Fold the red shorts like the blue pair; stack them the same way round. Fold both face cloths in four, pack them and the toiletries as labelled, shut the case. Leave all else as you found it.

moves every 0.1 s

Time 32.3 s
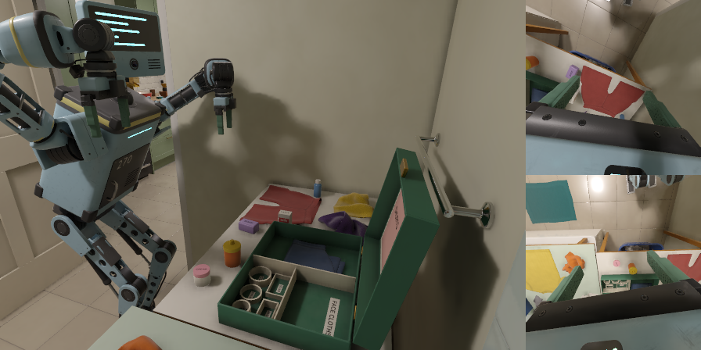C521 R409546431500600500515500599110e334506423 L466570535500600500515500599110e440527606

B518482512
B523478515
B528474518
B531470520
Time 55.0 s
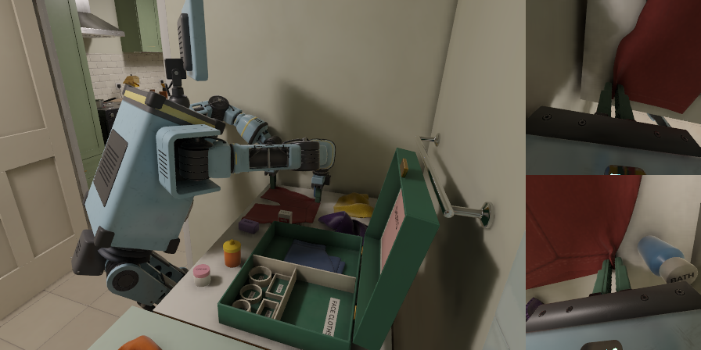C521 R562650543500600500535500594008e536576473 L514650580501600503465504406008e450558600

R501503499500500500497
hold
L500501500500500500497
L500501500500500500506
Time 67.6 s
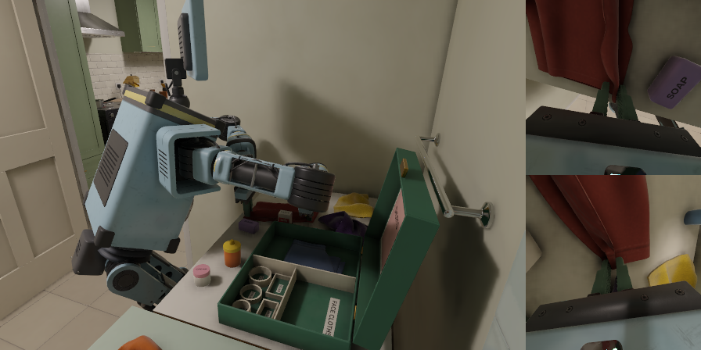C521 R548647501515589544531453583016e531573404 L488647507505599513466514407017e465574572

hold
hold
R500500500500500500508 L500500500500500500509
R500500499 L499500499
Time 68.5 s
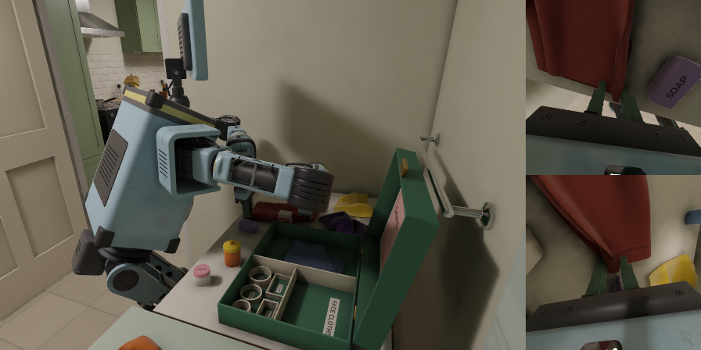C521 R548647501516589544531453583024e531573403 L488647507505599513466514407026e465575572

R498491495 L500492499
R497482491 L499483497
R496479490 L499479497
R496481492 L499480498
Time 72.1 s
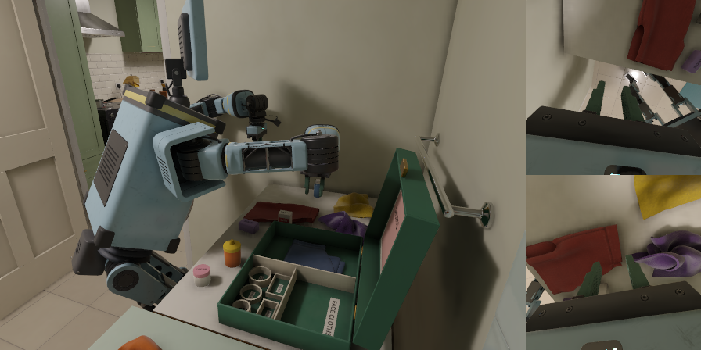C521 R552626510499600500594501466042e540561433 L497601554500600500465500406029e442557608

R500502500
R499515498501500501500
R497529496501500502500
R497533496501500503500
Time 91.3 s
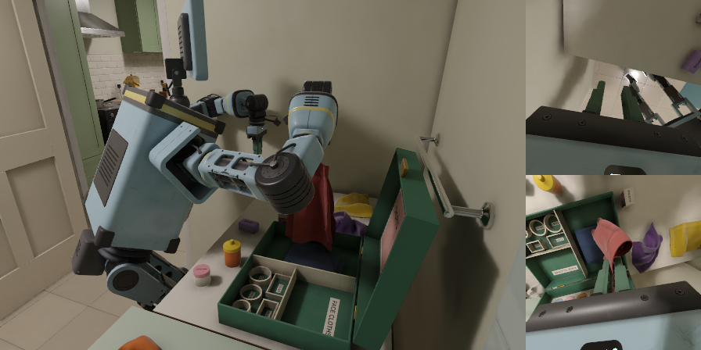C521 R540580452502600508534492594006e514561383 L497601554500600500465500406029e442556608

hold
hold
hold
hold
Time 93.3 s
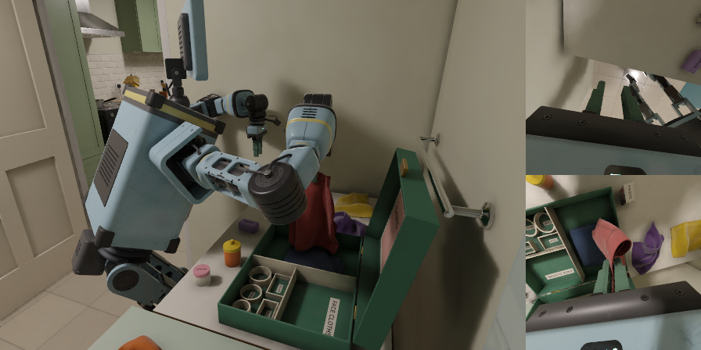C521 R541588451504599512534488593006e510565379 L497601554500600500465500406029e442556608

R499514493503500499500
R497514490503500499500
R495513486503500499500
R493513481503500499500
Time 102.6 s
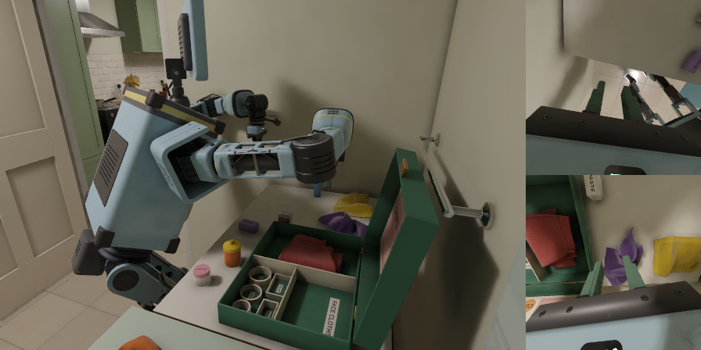C521 R558603481499600500518500598034e532556408 L497601554500600500465500406029e442556608

hold
hold
R505502509501507500500
R510503518501514500503e506495515
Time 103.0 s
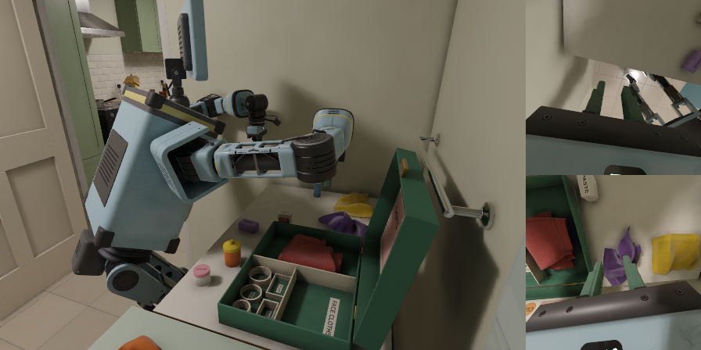C521 R559604484500600501525499597035e533556409 L497601554500600500465500406029e442556608

R511504521501517500500e507493519
R511504521501518500500e507497519
R510505520502517500500e507500519
R510505520502517500500
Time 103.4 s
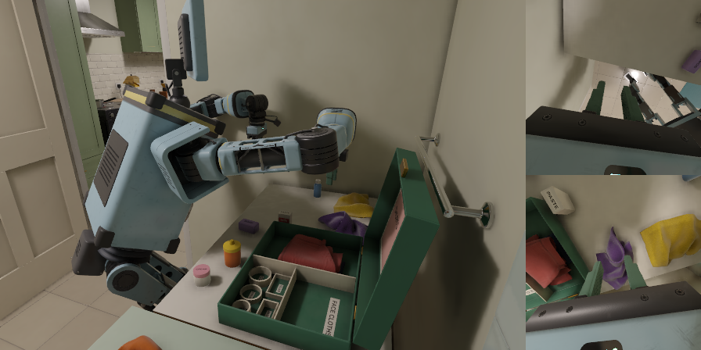C521 R564606493500600503549497587037e536555418 L497601554500600500465500406029e442557608

R510505520502517500500
R510506519501517500500
R510505519501517500500
R510506519502517500500
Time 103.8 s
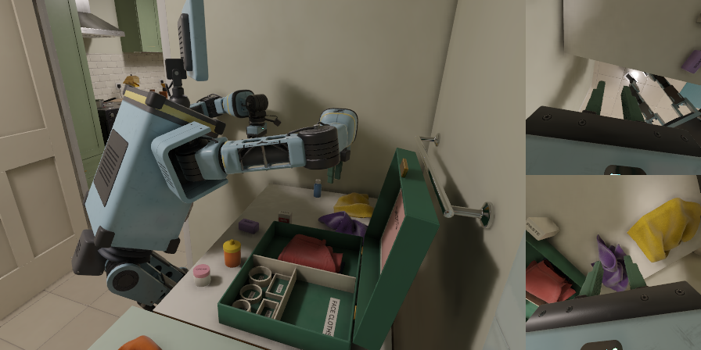C521 R568608502501600505570496571037e538555426 L497601554500600500465500406029e442557608

R509507518502517500500
R509506518501517500500
R509506518501517500500
R509507518502517500500
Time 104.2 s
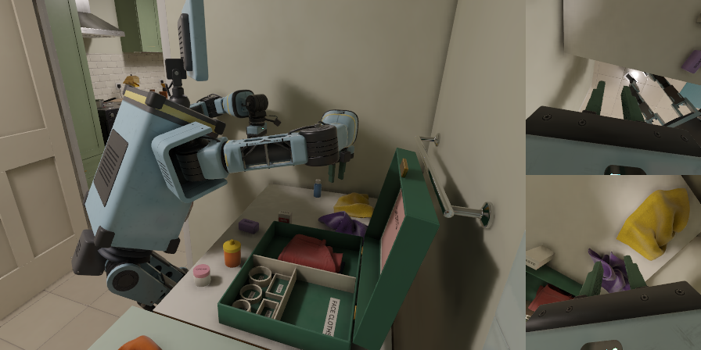C521 R572611510502600506586495550037e540556434 L497601554500600500465500406029e442557608

R508507517502516499500
R508507517501516499500e501500516
R507508517501517500500e501500518
R507508517502517501500e501502517
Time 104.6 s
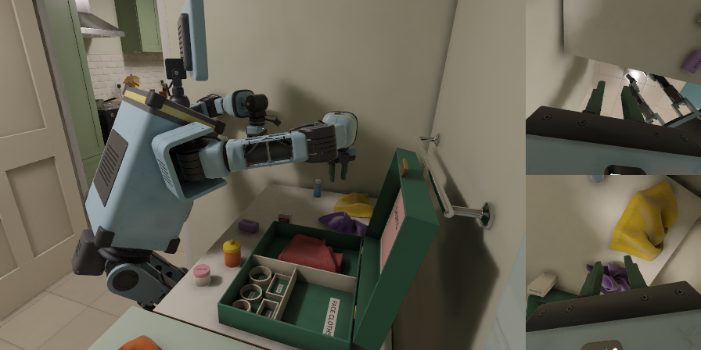C521 R575614518504600508596494526037e540556441 L497601554500600500465500406029e442556608

R507509516503516501500e501504515
R507508516503516501500
R507508516503516501500
R507511516502515501500
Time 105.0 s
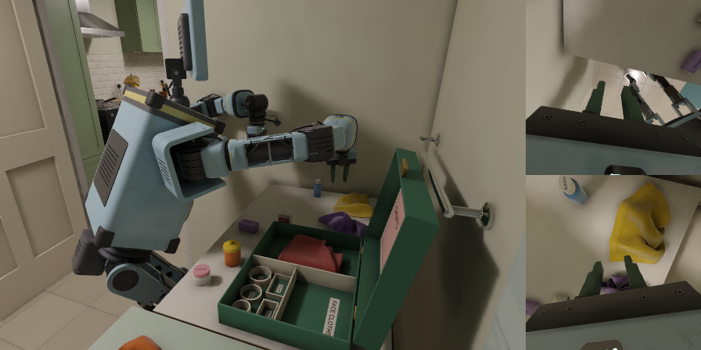C521 R578619525505599511600495502037e540559448 L497601554500600500465500406029e442556608

R507510516502516501500
R506510516502516501500
R506511514502516501500
R507511514503516501500
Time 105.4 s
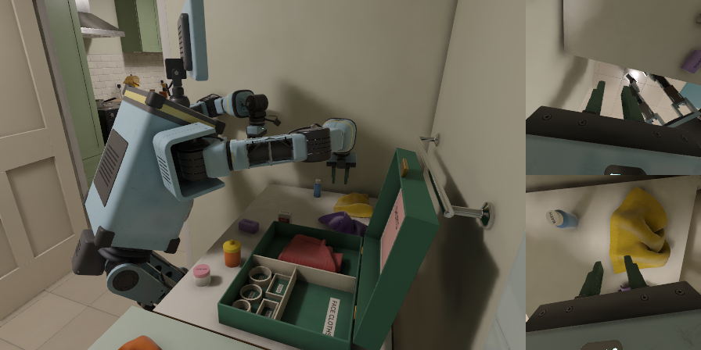C521 R581623531506599513597497477037e540561456 L497601554500600500465500406029e442556608

R506512514503516501500
R506512514502516501500
R506512514502516500500
R505512513502515500500
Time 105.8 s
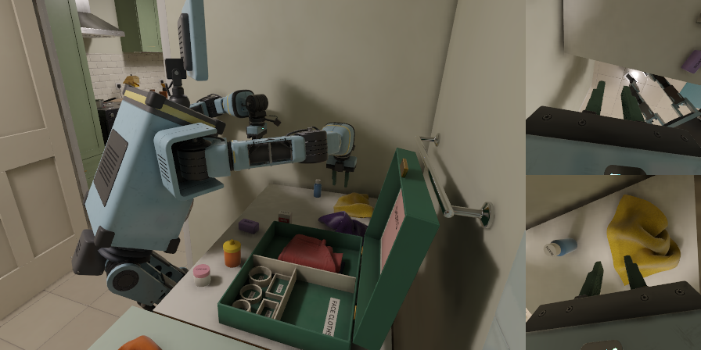C521 R583629538508599514589500454037e539565463 L497601554500600500465500406029e442556608

R503507508501509500500
hold
R500500500
hold
R500502500
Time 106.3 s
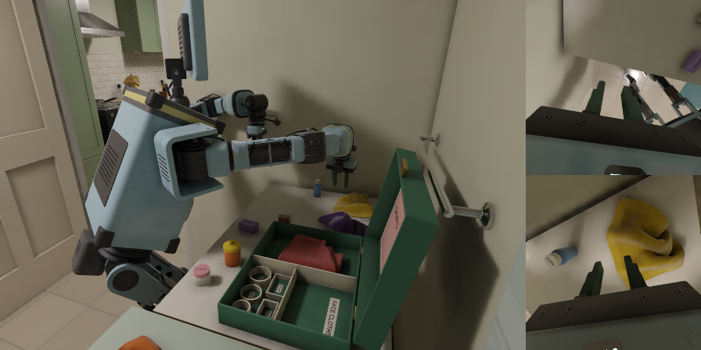C521 R584630539509599515587500450037e538566465 L497601554500600500465500406029e442556608

R501511501500498500500
R502521501500497500500
R503525501501497500500
R503523500501496500500
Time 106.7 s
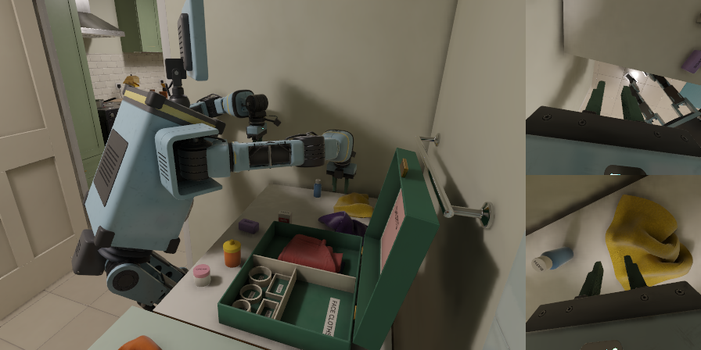C521 R584637539508599515588500453037e538571467 L497601554500600500465500406029e442557608

R502521500500496500500
R500519500500497500500
R500517500500498500500
R500516500
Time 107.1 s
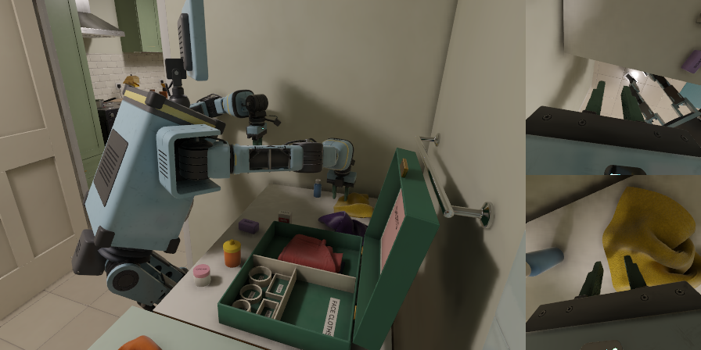C521 R585646539507599516590501457037e537576468 L497601554500600500465500406029e442556608

R500514500
R500512500
R501507500
hold
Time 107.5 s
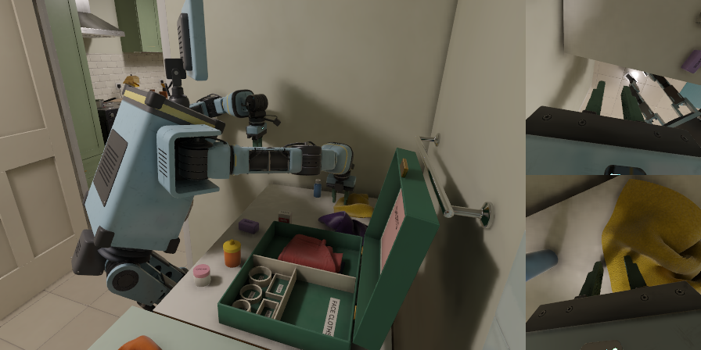C521 R585650539507598516590500457037e537578469 L497600554500600500465500406029e442556608

hold
hold
R500505500500500500497
hold
R500505500500500501495
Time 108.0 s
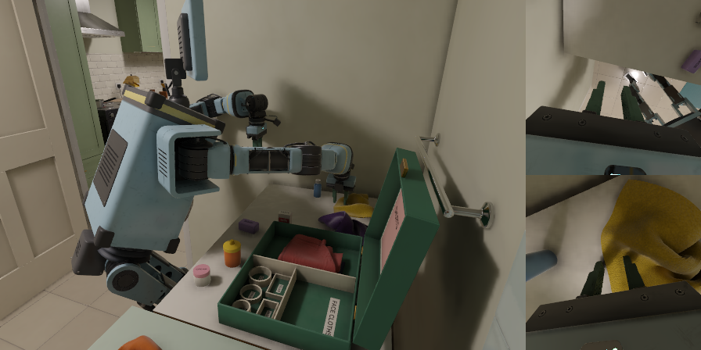C521 R585650539508598516590500457034e537578469 L497601554500600500465500406029e442557608

R501505499
R500505499500500501496
hold
R499505500
hold
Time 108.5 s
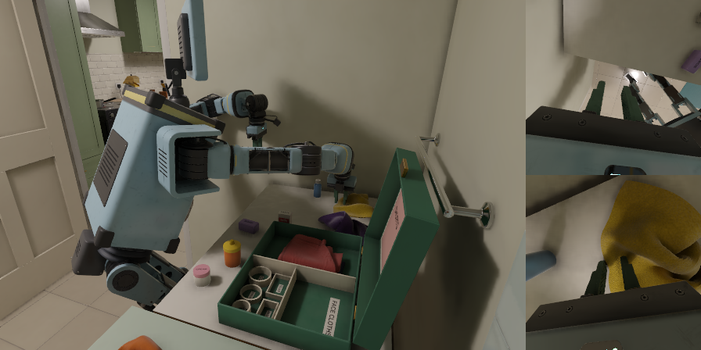C521 R586650539508598516590500457025e537578470 L497601554500600500465500406029e442557608

R500505500500500501496
hold
hold
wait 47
R499505500500499500495
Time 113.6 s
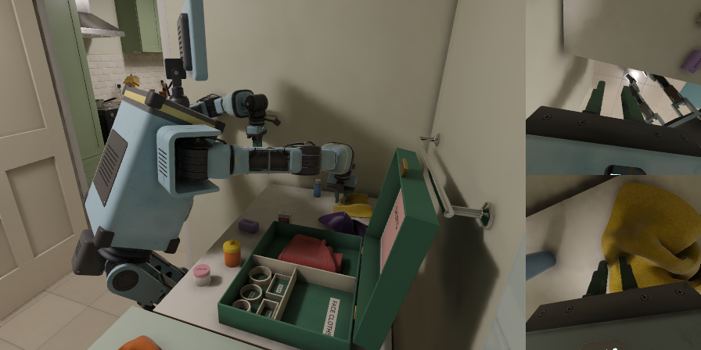C521 R586650539507599516590500457021e536578470 L497601554500600500465500406029e442556608

hold
R500505500500500501500
hold
R499505500500500501496
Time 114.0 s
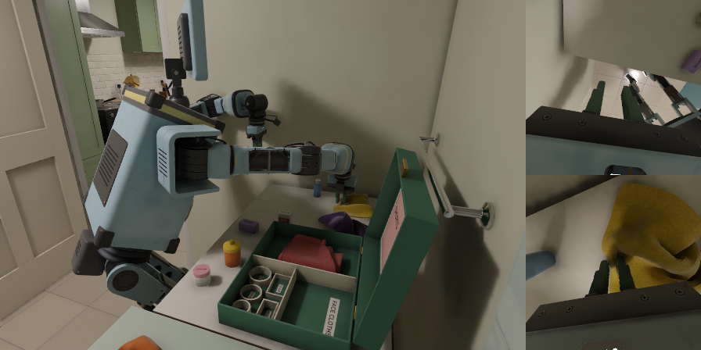C521 R586650539507599516590500457017e536578470 L497601554500600500465500406029e442556608

hold
R499505500
hold
R499505500500500500497
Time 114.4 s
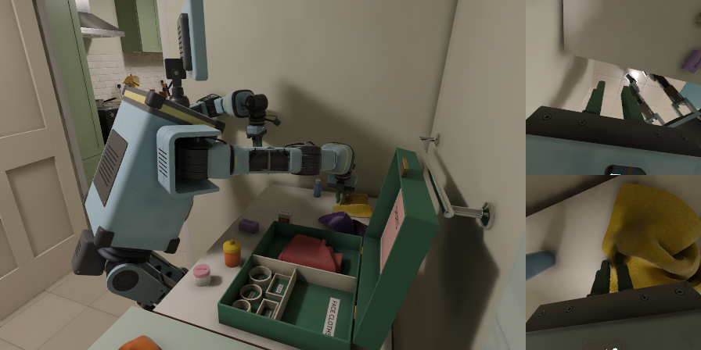C521 R586650539507598516590500457010e536578470 L497601554500600500465500406029e442556608

R499505500500500500505
hold
R499505500
R499505500500500501505
hold
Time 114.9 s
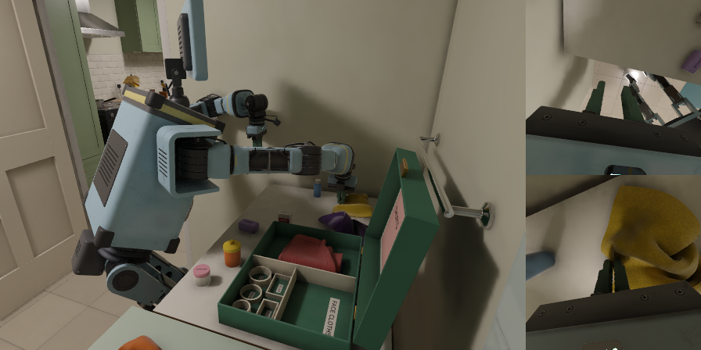C521 R586650539508598516590500457006e537578470 L497601554500600500465500406029e442556608

hold
hold
R499505500500500501490
hold
hold
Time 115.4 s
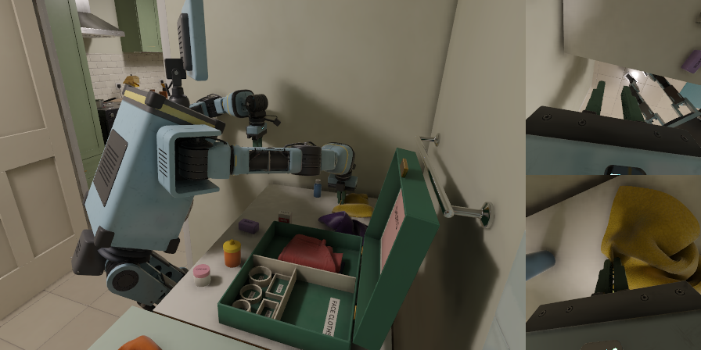C521 R586650539507598516590500457004e536578470 L497601554500600500465500406029e442556608

hold
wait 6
R499493498
R500480496
R501471494500500500500
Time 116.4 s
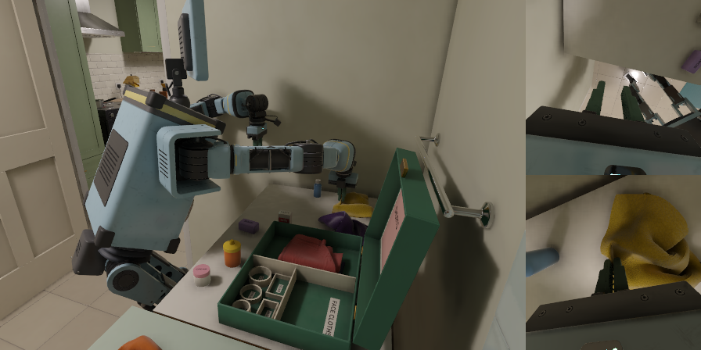C521 R586644538507598516590501457004e537576468 L497601554500600500465500406029e442557608

R500469494
R500469495e503480491
R500469495
R498467494500501500500
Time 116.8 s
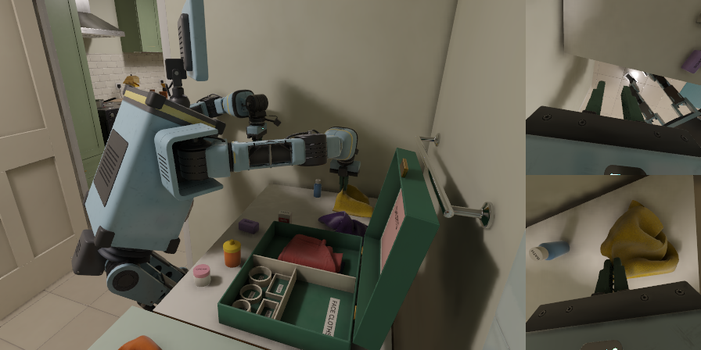C521 R586630535507598516590500457004e539567463 L497601554500600500465500406029e442557608

R498465495500502500500
R498463495
R497462494500502501500
R497460494500503501500
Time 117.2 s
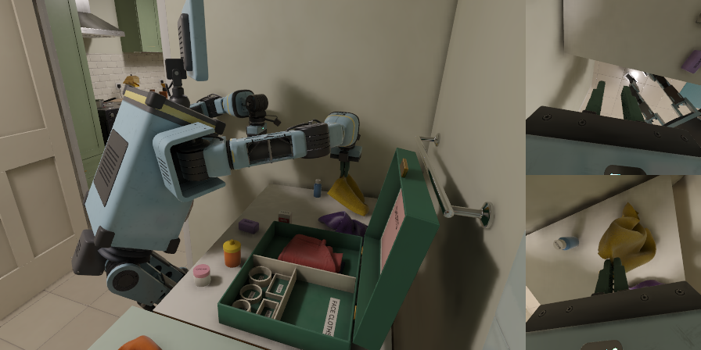C521 R585614533507598516589501454004e539559459 L497601554500600500465500406029e442557608

R498460494500503500500
R498462495500502500500
R497464495500502500500
R497467495500503500500
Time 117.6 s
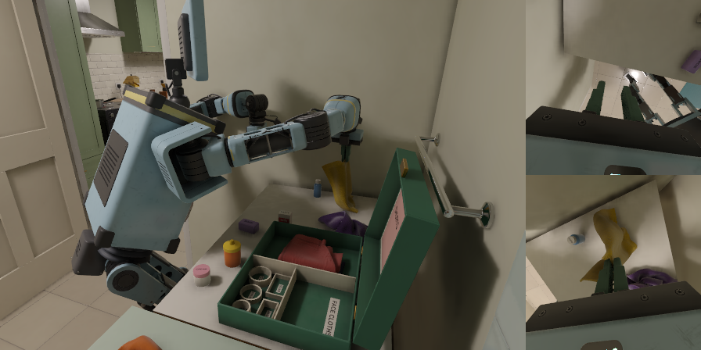C521 R584597530508598516587500451004e538551456 L497601554500600500465500406029e442557608

R497470495500504500500
R496473495499508500500
R495475495499513500500e496483499
R494476496500516501500e495484497
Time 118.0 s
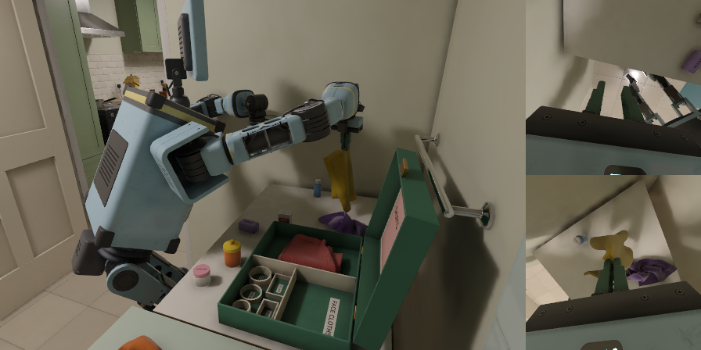C521 R582585528511599514579500439004e537545455 L497601554500600500465500406029e442557608

R492476496500516501500e495484497
R489478497500516500500
R488479498500516500500
R488482499499516501500
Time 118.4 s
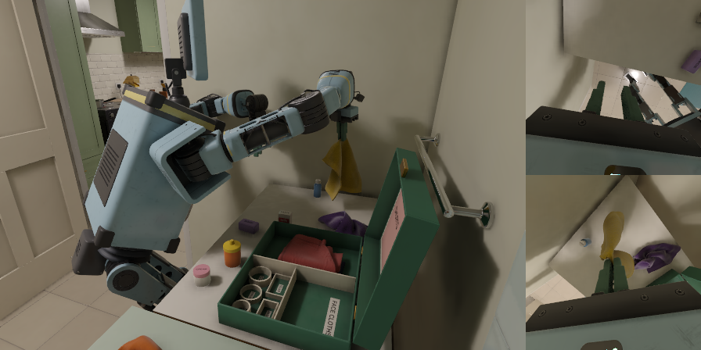C521 R578575527513599511562500422004e535538453 L497601554500600500465500406029e442556608

R488484500499516501500
R487489501500516500500
R487494502500516500500
R488497503500516500500
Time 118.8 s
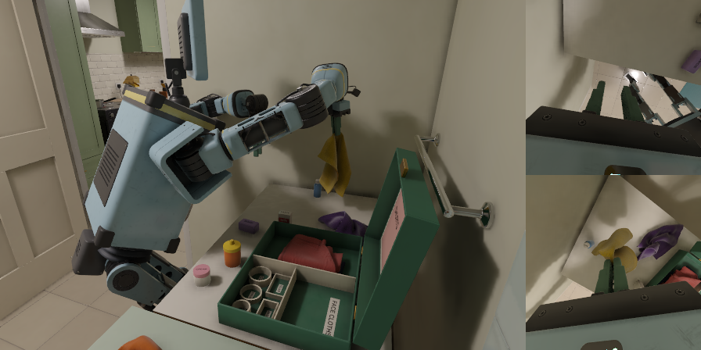C521 R572571527516599507541500409004e533534454 L497601554500600500465500406029e442556608

R488499504500515500500
R486501504500515501500
R485501505500515501500
R484501506499515500500
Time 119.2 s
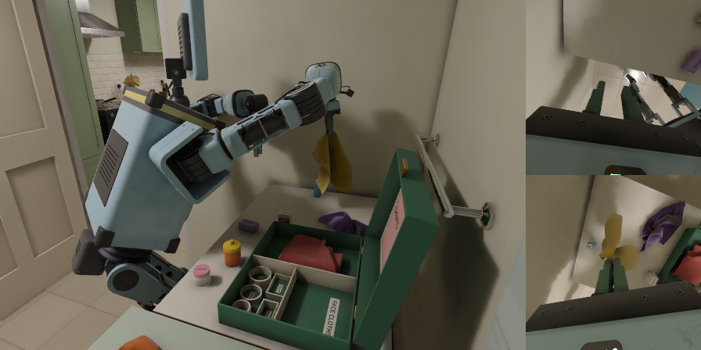C521 R566571529517599504520500402004e532533455 L497601554500600500465500406029e442556608

R483501506499515500500
R482502506500514500500
R482503506500515501500
R481504507500515501500
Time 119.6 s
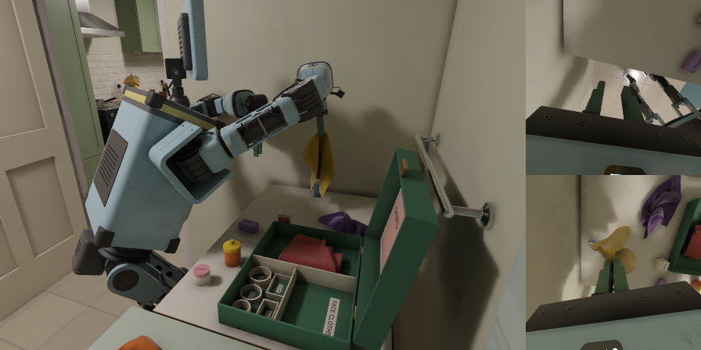C521 R558572532517599500497500400004e531531457 L497601554500600500465500406029e442556608

R480505508500515500500
R480506508500515500500
R479507509500515501500
R478508509500515501500e494494510
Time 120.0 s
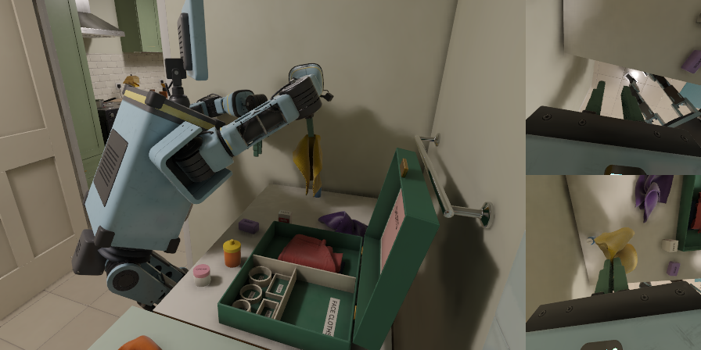C521 R549575536516599496475500403004e530529461 L497601554500600500465500406029e442556608

R479509508499513500500e494495510
R486505505500508500500
R495502502
hold
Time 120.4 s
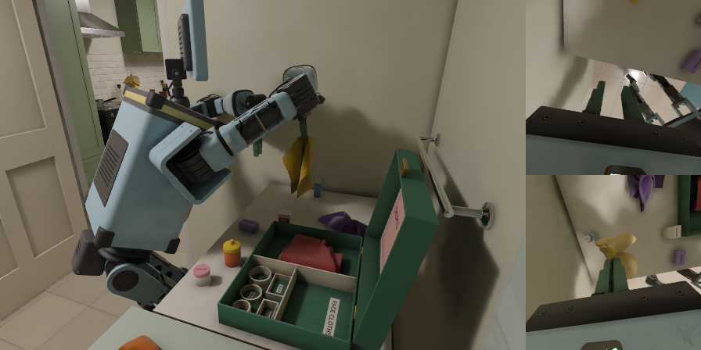C521 R544577538516599494466500406004e528528463 L497601554500600500465500406029e442557608

hold
hold
hold
hold
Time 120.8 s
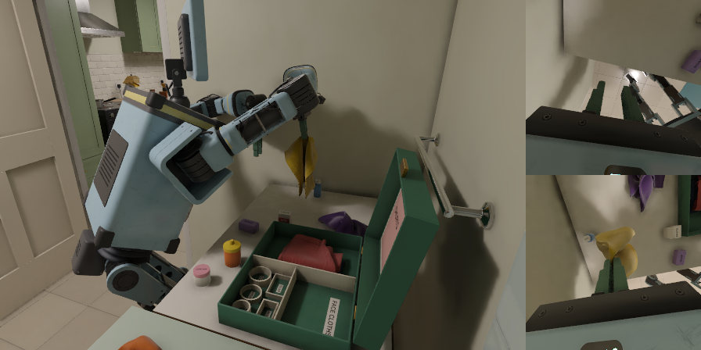C521 R544577538516599494466500406004e528528463 L497601554500600500465500406029e442557608

hold
hold
hold
hold
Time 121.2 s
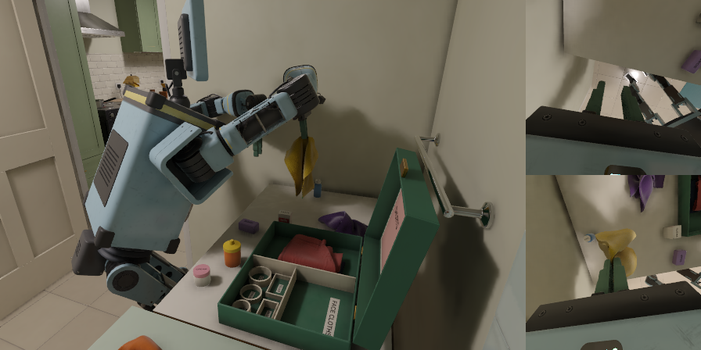C521 R544577538516599494466500406004e528528463 L497601554500600500465500406029e442557608

hold
hold
hold
hold
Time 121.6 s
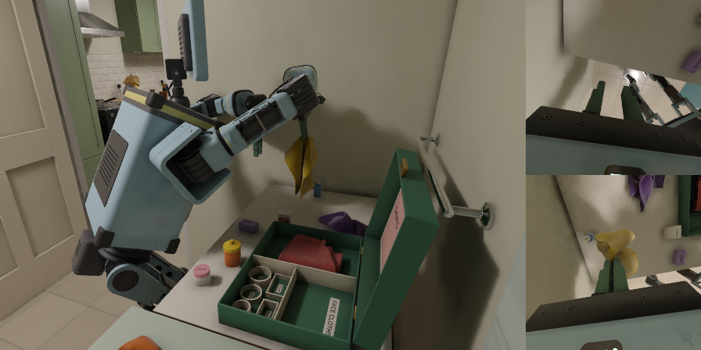C521 R544577538516599494466500406004e528528463 L497601554500600500465500406029e442557608

hold
hold
hold
hold
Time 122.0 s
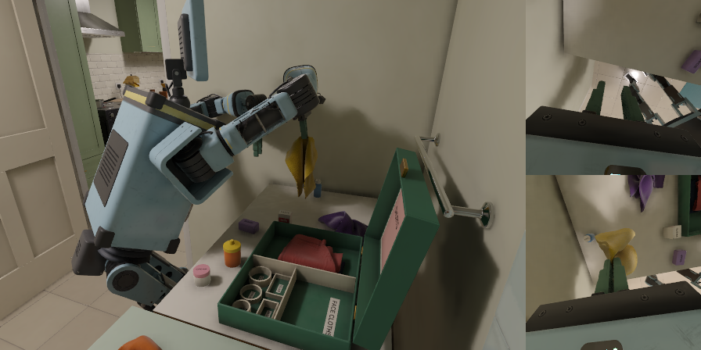C521 R544577538516599494466500406004e528528463 L497601554500600500465500406029e442557608

hold
hold
hold
hold
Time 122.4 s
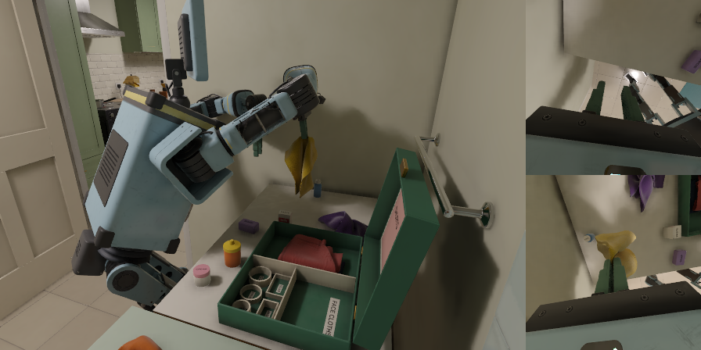C521 R544577538516599494466500406004e528528463 L497601554500600500465500406029e442557608

hold
hold
hold
hold
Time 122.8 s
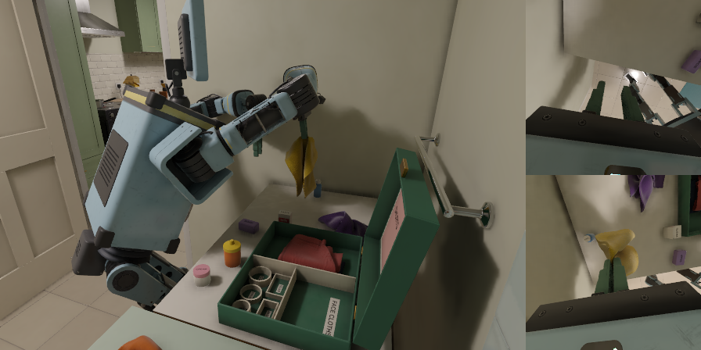C521 R544577538516599494466500406004e528528463 L497601554500600500465500406029e442557608

hold
hold
hold
hold
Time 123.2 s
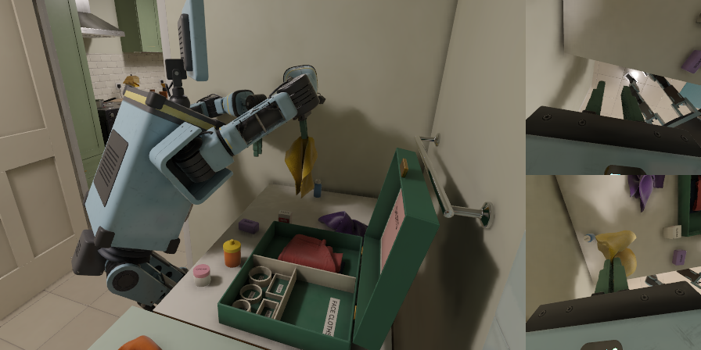C521 R544577538516599494466500406004e528528463 L497601554500600500465500406029e442557608

hold
R490500488500501501500
R481501475501501503500
R479501471501500504500
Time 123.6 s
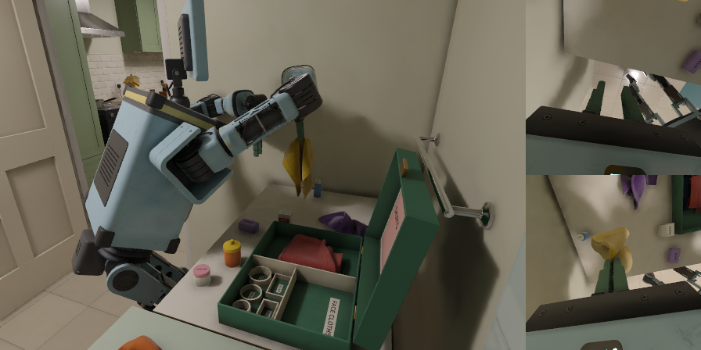C521 R539578531514599496466500406004e529528457 L497601554500600500465500406029e442557608

R480502473501500504500
R481504476501500504500
R483504478501500504500
R485505481501501504500
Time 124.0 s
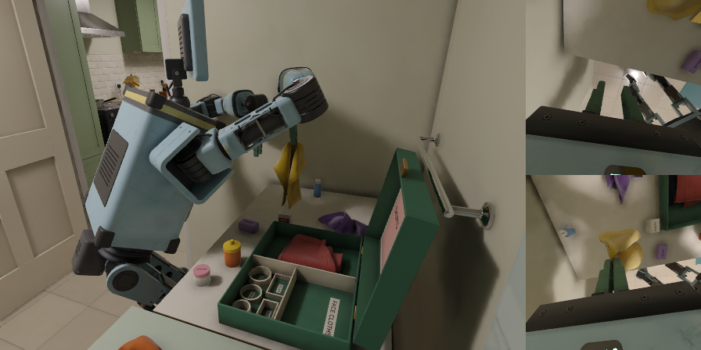C521 R531579520508600497466500406004e531529445 L497601554500600500465500406029e442557608

R487506483501501504500
R489507485501500504500
R491508487501500504500
R493512488e501504487
